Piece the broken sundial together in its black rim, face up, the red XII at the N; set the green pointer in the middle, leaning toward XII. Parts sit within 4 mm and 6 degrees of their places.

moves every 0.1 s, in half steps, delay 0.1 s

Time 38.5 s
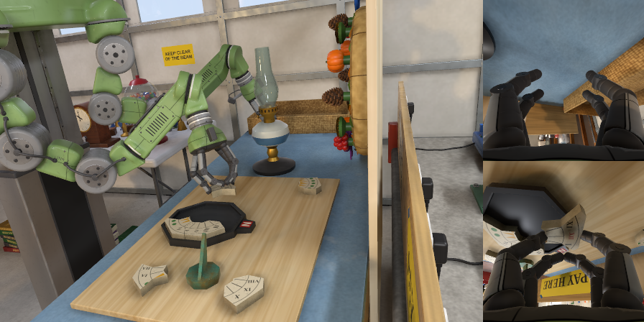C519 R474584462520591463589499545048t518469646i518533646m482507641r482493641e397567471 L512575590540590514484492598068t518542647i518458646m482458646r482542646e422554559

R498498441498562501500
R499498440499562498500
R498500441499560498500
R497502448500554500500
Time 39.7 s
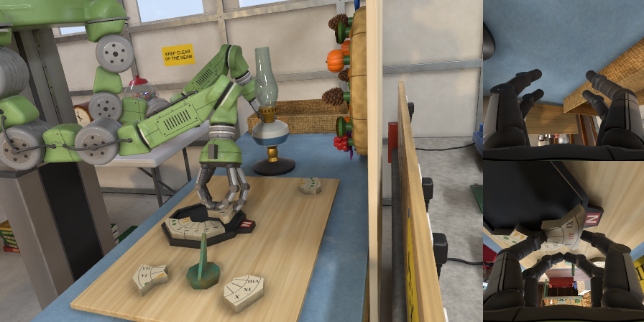C519 R474587439485590460594500465048t518469646i518533646m482507641r482493641e407547463 L512575590540590514484492598068t518542647i518458646m482458646r482542646e422554559

R497500499
R497504499500498500500
R497508499
R498508501
R498506501
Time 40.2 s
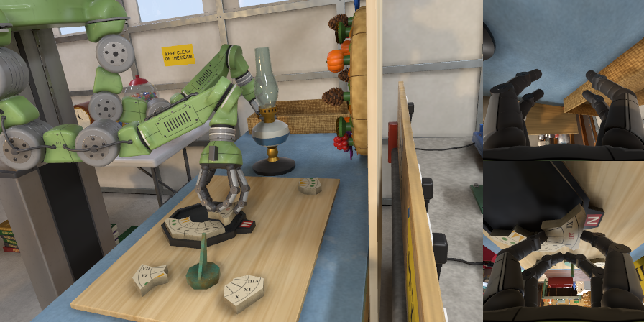C519 R474588439485590460594500466048t518469646i518533646m482507641r482493641e407548463 L512575590540590514484492598068t518542647i518458646m482458646r482542646e422554559

R497508499
R497508499
R497508499
R497508499
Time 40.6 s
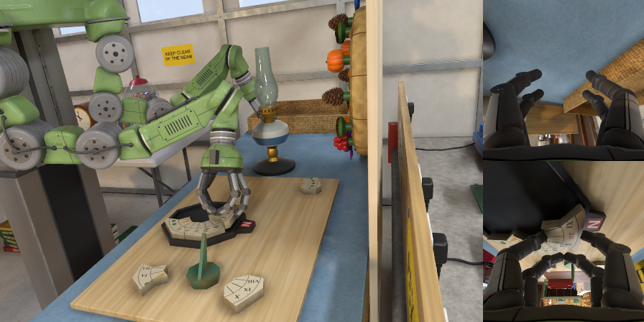C519 R474590439485590460594500466048t518469646i518533646m482507641r482493641e407550463 L512575590540590514484492598068t518542647i518458646m482458646r482542646e422554559

R497508499
R497506499t500510498i500485497m500499500
R497504499t500501500i500499500m500499500r500501500
R497502499t500499500i500501500m500501500r500499500
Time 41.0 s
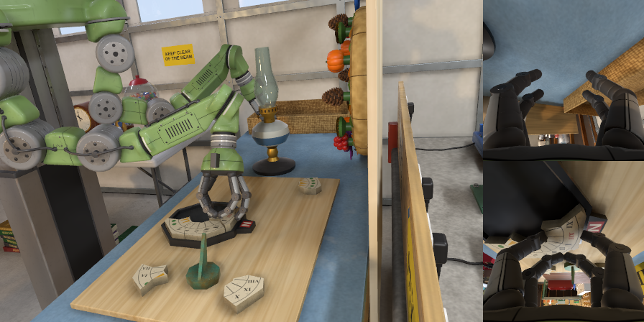C519 R474592439485590460594500466048t518469646i518533646m482507641r482493641e407551463 L512575590540590514484492598068t518542647i518458646m482458646r482542646e422554559

Rt500499500i500501500m500502500r500498500
Rt500498500i500502500m500503500r500497500
Rt500498500i500502500m500503500r500497500
Rt500492500i500509500m500517504r500483504
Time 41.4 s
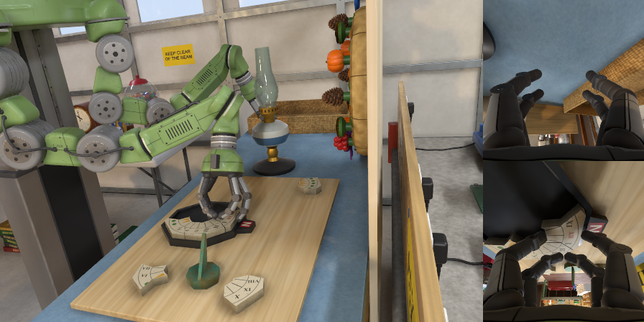C519 R474593439486590460594500466053t518466647i518535647m482509641r482491641e407552463 L512575590540590514484492598068t518542647i518458646m482458646r482542646e422554559

Rt500489500i500512500m500528505r500472505
Rt500492500i500510500m500526505r500473505
Rt500498500i500504500m500518502r500482502
Rt500502500i500499500
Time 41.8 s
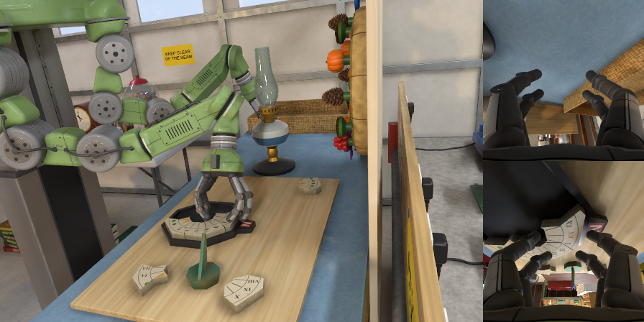C519 R474593439485590460594500466073t518456647i518545647m482532646r482468646e407552463 L512575590540590514484492598068t518542647i518458646m482458646r482542646e422554559

R497496499t500502500i500497500m500505500r500495500
R497492499i500496500
R500480496501500497500
R505466488499500491500e497480495 Le502502499
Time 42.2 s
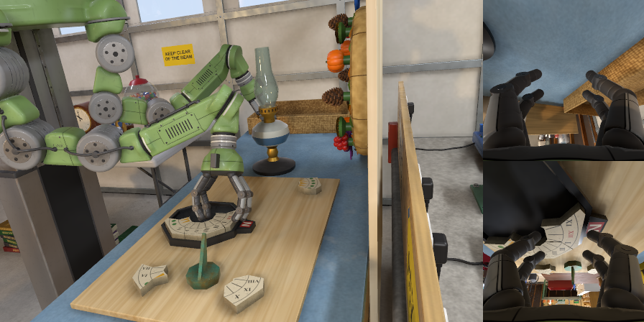C519 R474592439486590460594500466070t518458647i518544647m482541646r482459646e407551463 L512575590540590514484492598068t518542647i518458646m482458646r482542646e422554559

R516460472500502481500
R531464449504502467500
R539476433508502458500
R541488424510504454500
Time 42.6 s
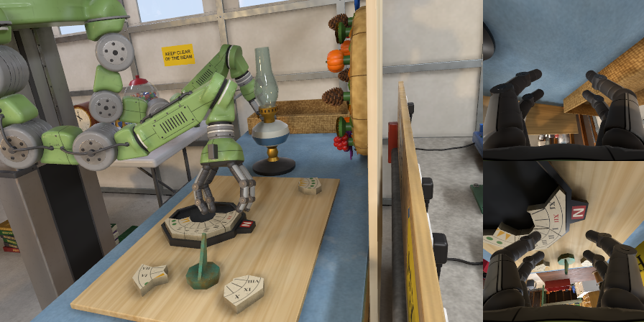C519 R478585433498592461593487465068t518458647i518542647m482542646r482458646e406551460 L512575590540590514484492598068t518542647i518458646m482458646r482542646e422554559

R539496424514506457500
R534496424517506462500
R527498428520506467500
R521498429522508471500
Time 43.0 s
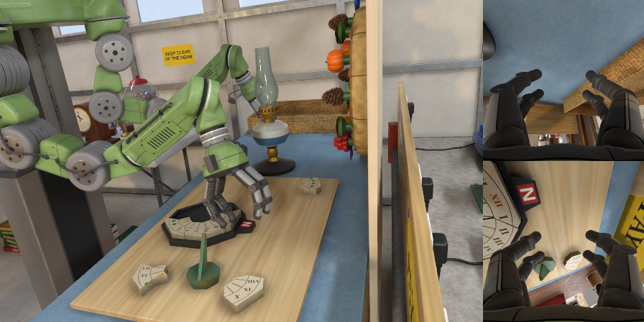C519 R488583417525592470584464459068t518458647i518542647m482542646r482458646e404559451 L512575589540590514484492598068t518542647i518458646m482458646r482542646e422554560

R513498432524508479500
R508498435529508485500
R503500438530508492500
R497500439533506497500
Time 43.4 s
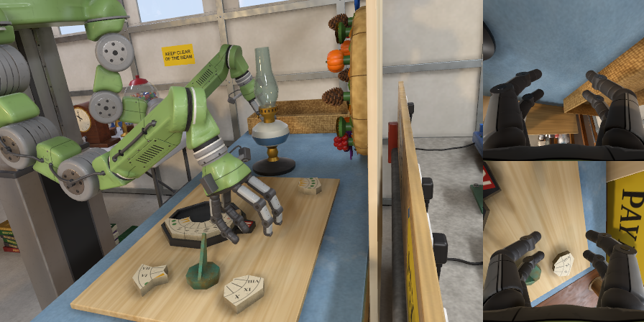C519 R492583403538591485574460446068t518458647i518542647m482542646r482458646e405559440 L512575589540590514484492598068t518542647i518458646m482458646r482542646e422554560

R490500443535506505500
R484504445537508511500
R480506451536506514500
R478508459533504517500
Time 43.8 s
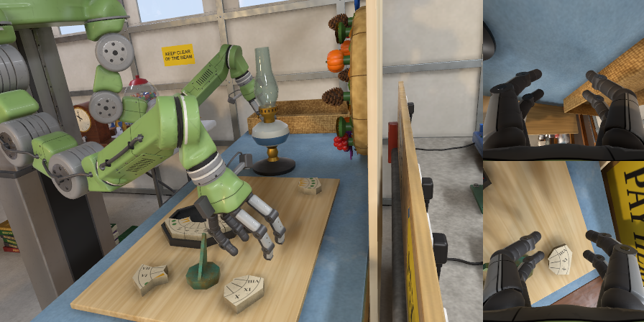C519 R491584390535593507572478434068t518458647i518542647m482542646r482458646e408551427 L512575589540590514484492598068t518542647i518458646m482458646r482542646e422554559

R478506471525504515500
R484502484513502511500
R492500495505500504500
hold
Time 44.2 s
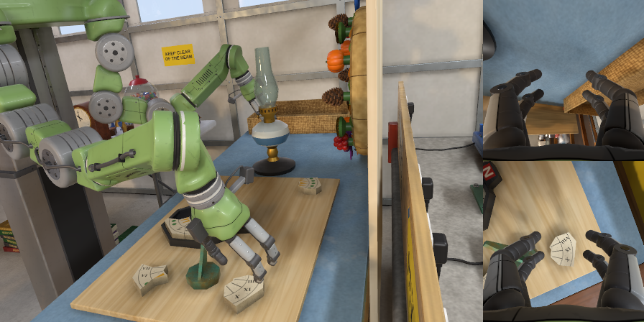C519 R487586384526593525571499430068t518458647i518542647m482542646r482458646e412541417 L512575589540590514484492598068t518542647i518458646m482458646r482542646e422554559

hold
hold
hold
hold
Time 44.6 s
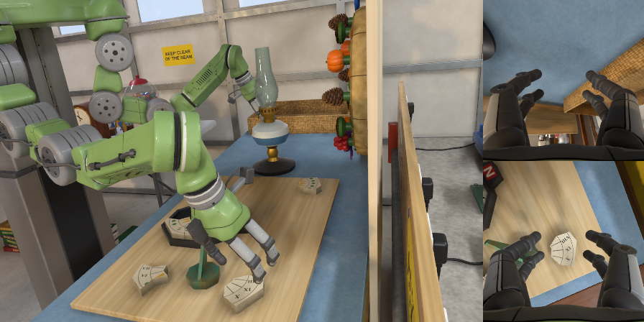C519 R487586384525593525571500430068t518458647i518542647m482542646r482458646e412540416 L512575589540590514484492598068t518542647i518458646m482458646r482542646e422554559

R496504500
R497510502
R497520502501502502500
R498528501
R498532501
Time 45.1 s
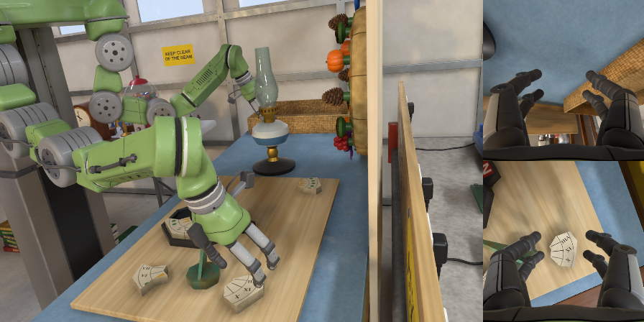C519 R487588384525593525571500429068t518458647i518542647m482542646r482458646e412541417 L512575589540590514484492598068t518542647i518458646m482458646r482542646e422554559

R498530501t500503500i500497500m500497500r500503500e500518500
R497522502t500508500i500492500m500492500r500508500
R498512501t500512500i500488500m500488500r500512500
Rt500512500i500488500m500488500r500512500
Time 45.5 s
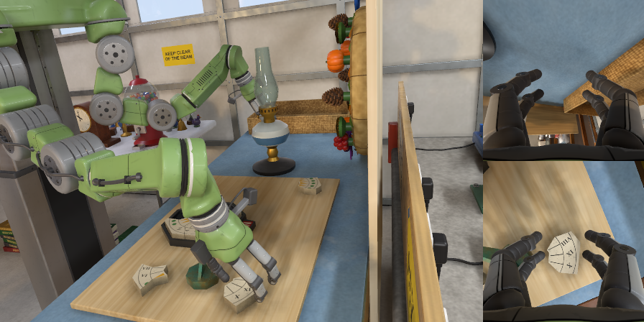C519 R487595384525593526571501429063t518461647i518540647m482539647r482461646e412545417 L512575589540590514484492598068t518542647i518458646m482458646r482542646e422555560

Rt500512500i500488500m500488500r500512500
R496500500t500505500m500499500r500501500
Rt500502498i500495498m500492498r500508498
Rt500506497i500490496m500483496r500517496
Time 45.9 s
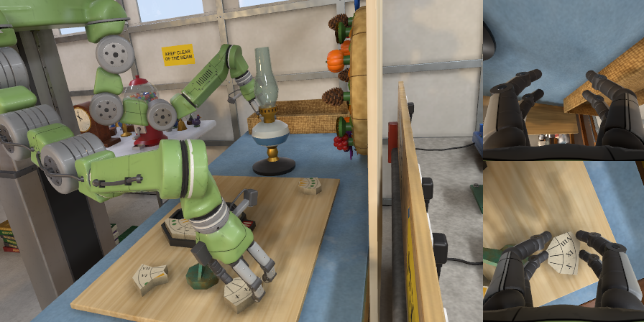C519 R487596384525593525571500429035t518475647i518526647m482533647r482467647e412544417 L512575589540590514484492598068t518542647i518458646m482458646r482542646e422555560

R498500501t500513495i500482493m500474492r500526492
Rt500512496i500483494m500473492r500527492
Ri500490496
Rt500502499i500497499
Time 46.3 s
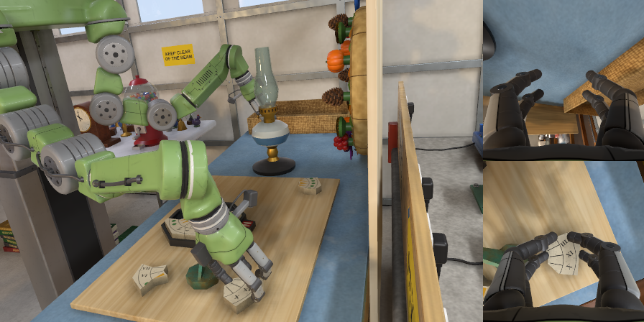C519 R487596384525593525571501429008t518486642i518510641m482532646r482468646e412545417 L512575589540590514484492598068t518542647i518458646m482458646r482542646e422555560

hold
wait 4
R498492501
R498484501
R501466506499496498500
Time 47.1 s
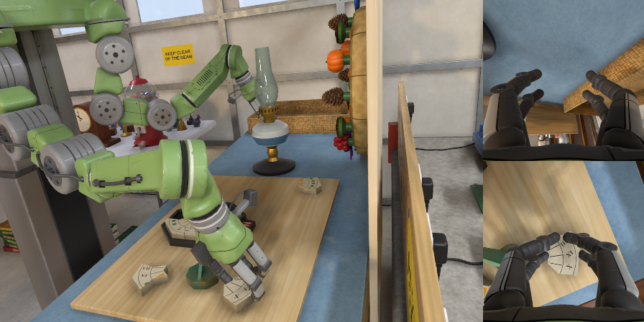C519 R487595384525593526571501429003t518488641i518507640m482532647r482468646e412545417 L512575589540590514484492598068t518542647i518458646m482458646r482542646e422555560

R504452514500492500500
R511450531500482500500
R518458550500470500500
R520476565500462500500
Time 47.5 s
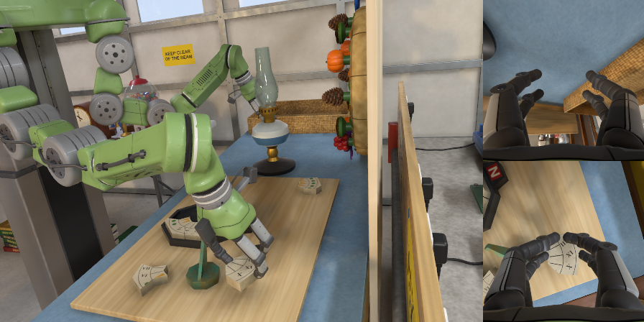C519 R489586389523593528577500437003t518488641i518507640m482532647r482468646e414541418 L512574589540590514484492598068t518542647i518458646m482458646r482542646e422555560

R518488573500458500500
R509496578500458500500
R502496582500456500500
R494498585501456502500
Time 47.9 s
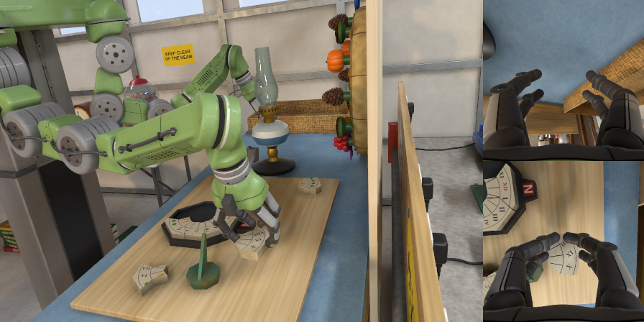C519 R492584405513594533593500464003t518488641i518507640m482532647r482468646e419538423 L512575589540590514484492598068t518542647i518458646m482458646r482542646e422555560

R490498585501456502500
R482498587500458500500
R475498591500456500500
R467498594501456502500
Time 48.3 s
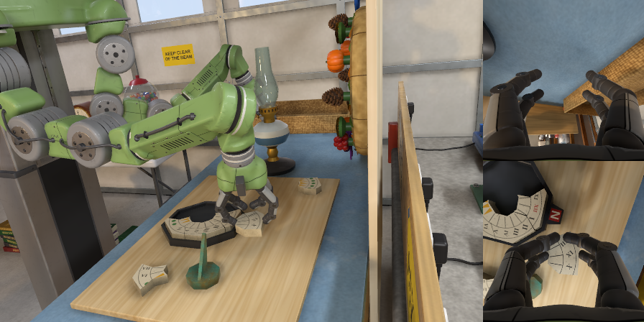C519 R490584424501594535600500496003t518488641i518507640m482532647r482468646e420538432 L512575589540590514484492598068t518542647i518458646m482458646r482542646e422555560

R459498596501456502500
R452498596500456500500
R446500597500458500500
R448502589501462502500
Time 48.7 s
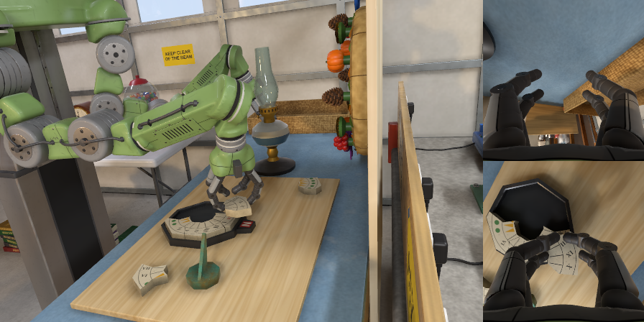C519 R481584445490594533596500529003t518488641i518507640m482532647r482468646e415539444 L512575589540590514484492598068t518542647i518458646m482458646r482542646e422555560

R452506572499468503500
R467510547501480502500
R483514522501490502500
R494510506
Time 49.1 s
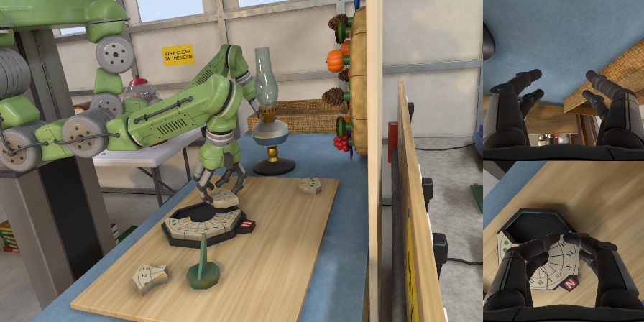C519 R472586459483594530588501548003t518488641i518507640m482532647r482468646e408539453 L512575590540590514484492598068t518542647i518458646m482458646r482542646e422555560

R497504499
hold
hold
Re497490499
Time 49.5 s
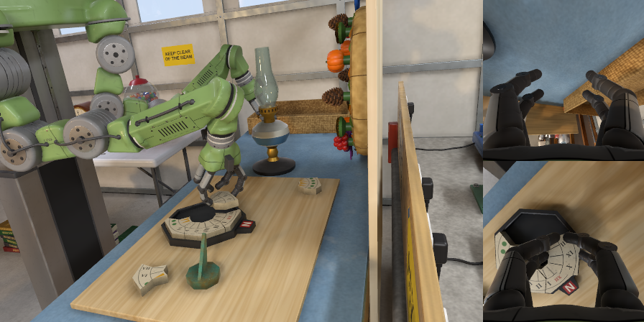C519 R472587460482594530587501549003t518488641i518507640m482532647r482468646e408540453 L512575589540590514484492598068t518542647i518458646m482458646r482542646e422555560

Re499482498 Le502502499
hold
hold
R497500499
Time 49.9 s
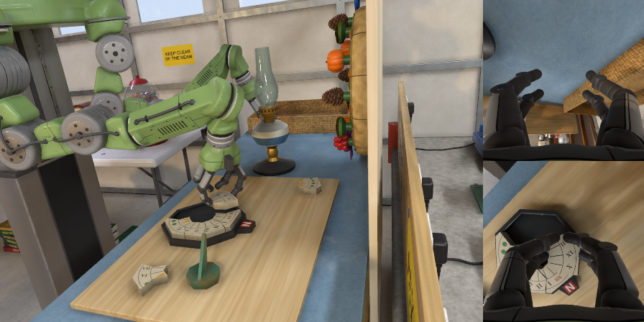C519 R472587460482594530587501548003t518488641i518507640m482532647r482468646e407537453 L512575590540590514484492598068t518542647i518458646m482458646r482542646e422555560

hold
hold
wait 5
R496502498
R496506498502498499500
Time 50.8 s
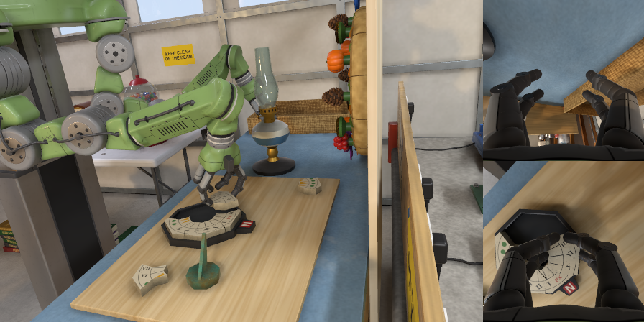C519 R472588460482594530587501548003t518488641i518507640m482532647r482468646e407538453 L512575590540590514484492598068t518542647i518458646m482458646r482542646e422555560

R497508499
R497508499
R497508499
R497508499
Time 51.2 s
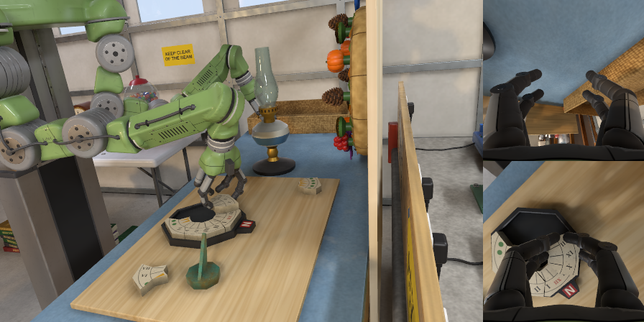C519 R472590459482593531587501549003t518488641i518507640m482532647r482468646e407539453 L512575589540590514484492598068t518542647i518458646m482458646r482542646e422555560

R496508500
R496508500
R497506499
R499506498500500500500t500499501i500501501m500475493r500525493
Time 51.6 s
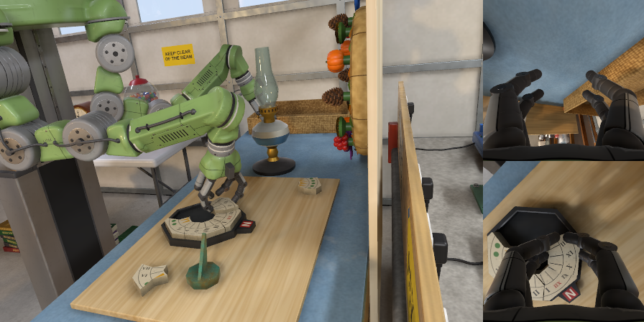C519 R472592460482593531587501549003t518488641i518507640m482532647r482468646e407541453 L512575590540590514484492598068t518542647i518458646m482458646r482542646e422555560

Rt500490503i500511504m500485496r500515496
R497502499t500478505i500525507m500500499r500500499
Rt500473504i500532505m500509500r500491500
Rm500510500r500490500
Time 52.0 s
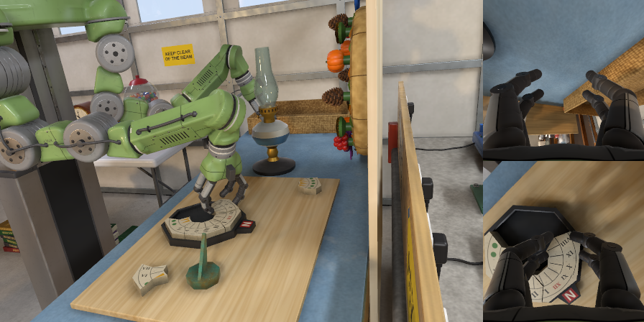C519 R472593460482593531587501549034t518473646i518523645m482533646r482466646e407542453 L512575590540590514484492598068t518542647i518458646m482458646r482542646e422555560

Rm500509500r500491500
Ri500505500m500504500r500496500
Rm500501500r500499500
Rr500501500
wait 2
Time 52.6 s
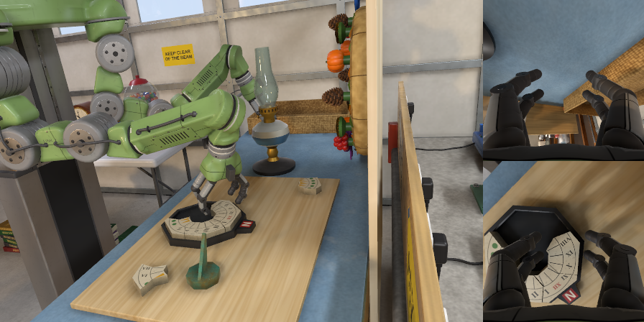C519 R472593460482593531587501549067t518458647i518541646m482542646r482458646e407542453 L512575590540590514484492598068t518542647i518458646m482458646r482542646e422555560

R497492499 L496498500
R496482498499500498500 L491500501499500503500
R495462499499496491500 L481502504499500505500
R496444500499492482500 L474504506498502508500
R495438499493486469500 L466504509497502511500
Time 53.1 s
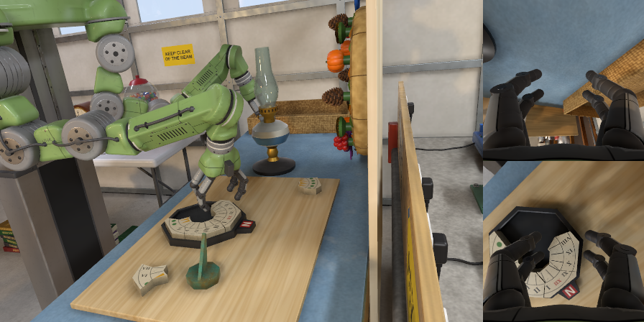C519 R472589459484594530587499550067t518458647i518541646m482542646r482458646e406540454 L510575590538591513484492598068t518542647i518458646m482458646r482542646e422555560

R493442500490480459500 L460506512497502511500
R493460500488474456500 L459508513497502511500e492498502
R493480500486472457500e474522506 L460506512496502514500e496500505
R495492499484472461500e474512506 L462508511496502514500e499498505
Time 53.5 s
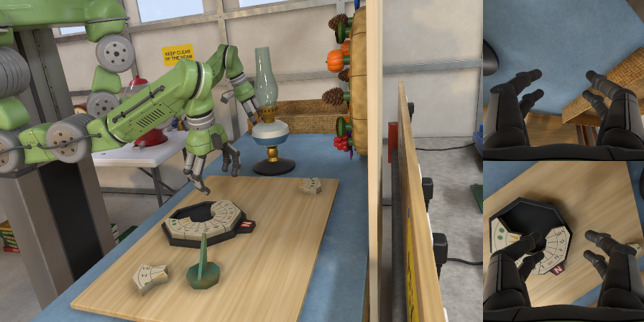C519 R472577459508597523575479563067t518458647i518541646m482542646r482458646e395543456 L502577593531594511487493599068t518542647i518458646m482458646r482542646e420554560

R495498499482472462500e472506507 L464508510496502514500e495496503
R493502500480472466500e467510508 L460510512496502514500e492494502
R491500501480472470500e472508507 L459506513496502514500e492494502
R493500500479474476500e475506505 L460508512496502514500e495496503
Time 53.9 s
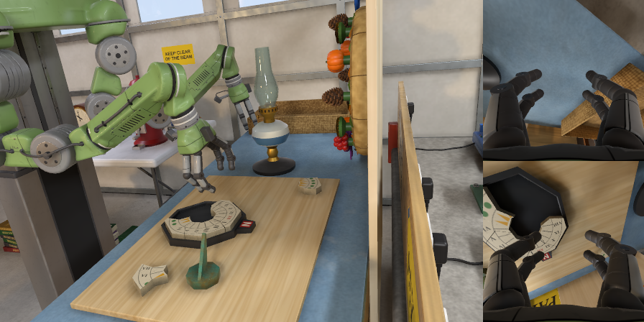C519 R472577459529595514552472580067t518458647i518541646m482542646r482458646e383548459 L494579595522597507489495599068t518542647i518458646m482458646r482542646e418553561

R495502499476474479500 L462508511498502513500e495496503
R495502499475472485500 L462508511498502513500e492494502
R497500499476472491500 L462508511496502514500e491490501
R497498499477476497500e492496502 L464508510495502512500e494490501
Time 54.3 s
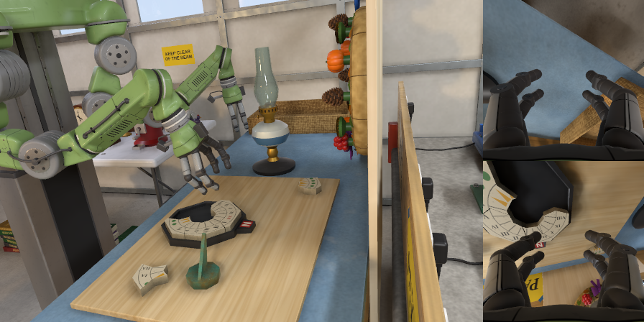C519 R471577459541591505530481594067t518458647i518541646m482542646r482458646e375551460 L485581598512599505491496600068t518542647i518458646m482458646r482542646e417552561

R497502499481480500500e499502503 L470508508497502511500e494494501
R497500499488488500500 L480504505
R497498499494494501500 L488500503
hold
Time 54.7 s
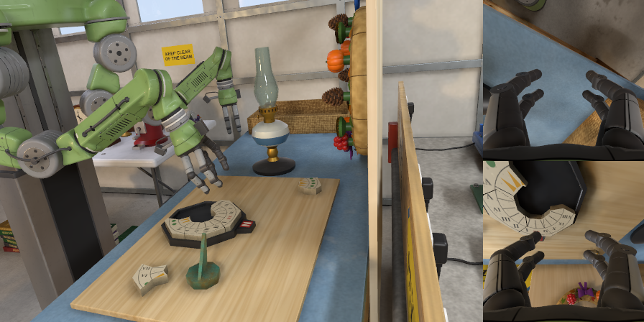C519 R471577458542591499515494599067t518458647i518541646m482542646r482458646e374550461 L479583599505600503492498600068t518542647i518458646m482458646r482542646e415551562

hold
hold
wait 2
L497496499
hold
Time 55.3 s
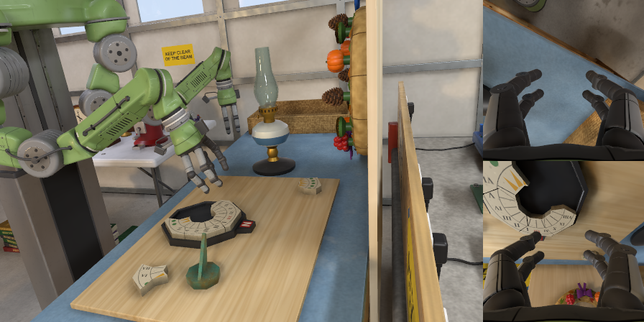C519 R471577458542591498514495599067t518458647i518541646m482542646r482458646e374550461 L479583600505600503492498600068t518542647i518458646m482458646r482542646e415551562

hold
hold
R497494499 L497494499
R497480499e500482500 L497480499e500480500
R497464499e500466500 L497464499e500462500
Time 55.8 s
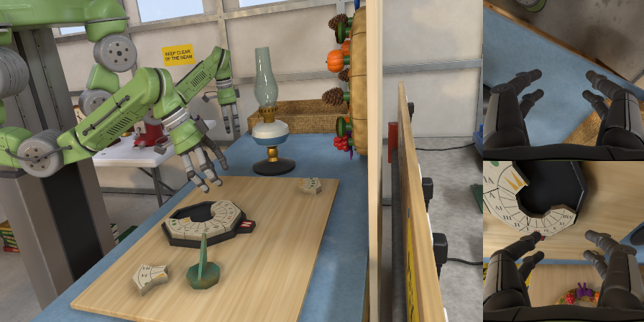C519 R471576458542591498514495599067t518458647i518541646m482542646r482458646e374550461 L479582600505600503493498600068t518542647i518458646m482458646r482542646e415550562

R497454499e500456500 L497454499500500500500e501454502
R497454499e500456500 L495454499e503456501
R497460499e500458500 L497460499e501460502
R497474499e500472500 L497474499e500472500
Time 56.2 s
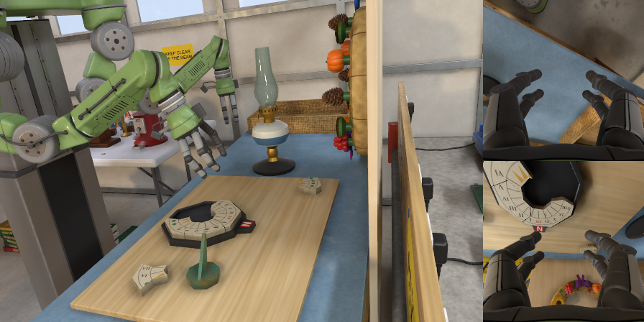C519 R471566458542591498514495599067t518458647i518541646m482542646r482458646e375541461 L479572600505600503493498600068t518542647i518458646m482458646r482542646e415541562

Re500490500 Le500488500
hold
L497496499500500500500
L497496499
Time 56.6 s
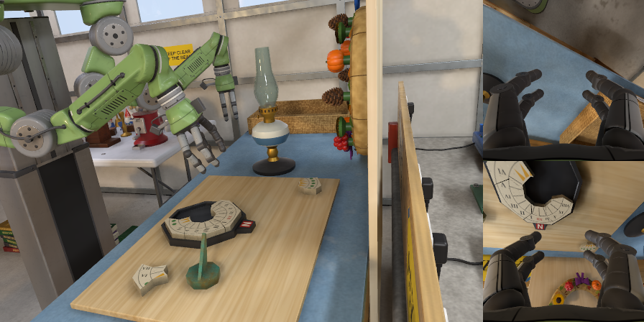C519 R471564458542591498514495599067t518458647i518541646m482542646r482458646e374538461 L479571600505600503493498600068t518542647i518458646m482458646r482542646e415538561

hold
B500498499
B502490495
B504477489
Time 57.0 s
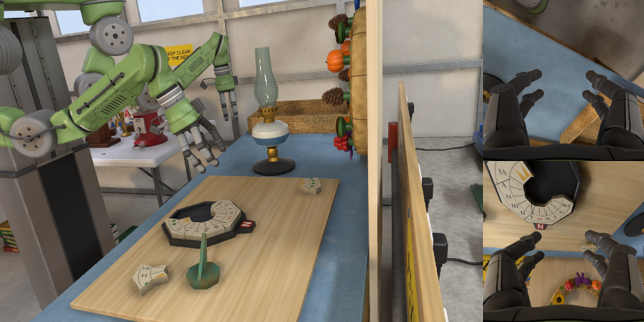C519 R471564458542591498515495599067t518458647i518541646m482542646r482458646e374538461 L479571599505600502493498600068t518542647i518458646m482458646r482542646e415538561

R497500490 B505463483
B506452478
B507445475
B508441473
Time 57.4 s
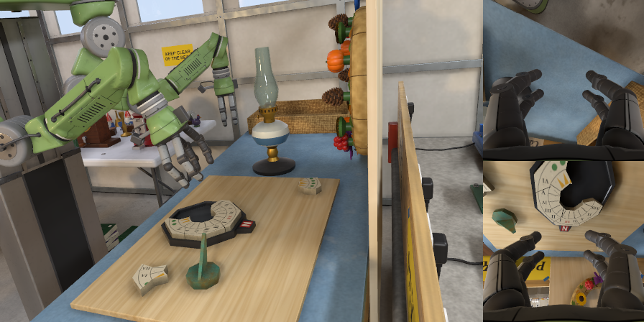C519 R463564435541591496520495598067t518458647i518541646m482542646r482458646e367538446 L478570575505600502498498600068t518542647i518458646m482458646r482542646e412537544

B508442473
B507447475
B506455479
B505464483
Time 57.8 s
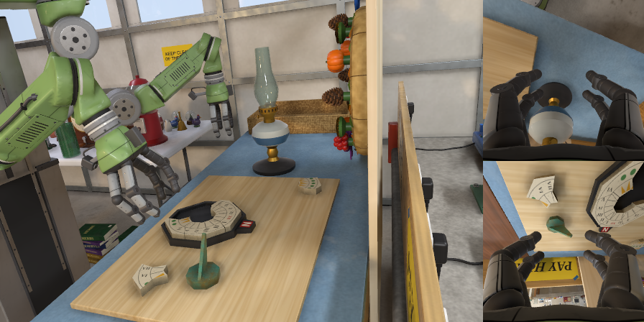C519 R448564402541591493528495596067t518458647i518541646m482542646r482458646e354538422 L474570541505600502506497600068t518542647i518458646m482458646r482542646e407538516

B503476489
B501490495
hold
hold
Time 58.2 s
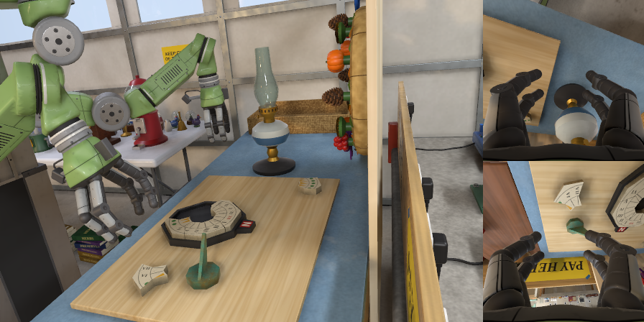C519 R442564391541591492530494595067t518458647i518541646m482542646r482458646e347538411 L472570529505600502509497600068t518542647i518458646m482458646r482542646e404538503

hold
hold
hold
hold
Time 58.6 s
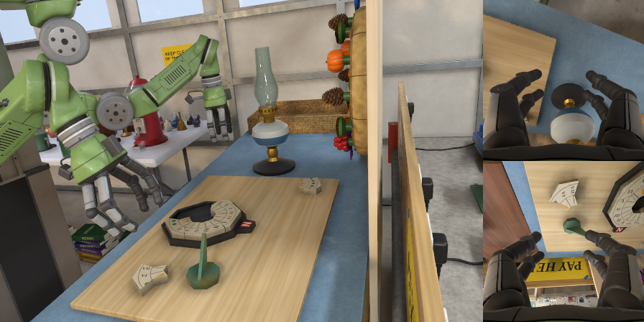C519 R443564393541591491530495595067t518458647i518541646m482542646r482458646e348538412 L473571532505600502509498600068t518542647i518458646m482458646r482542646e404538504

hold
hold
hold
L500500497
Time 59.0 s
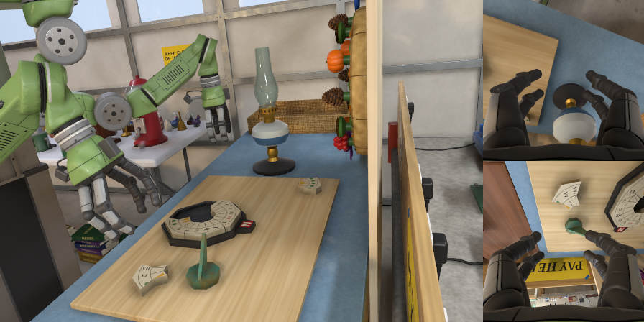C519 R443564393541591492530495595067t518458647i518541646m482542646r482458646e348538412 L473570531505600502509498600068t518542647i518458646m482458646r482542646e404538504

L501498489
L504498471504500499500
L509498451507500499500
L510498437506500500500
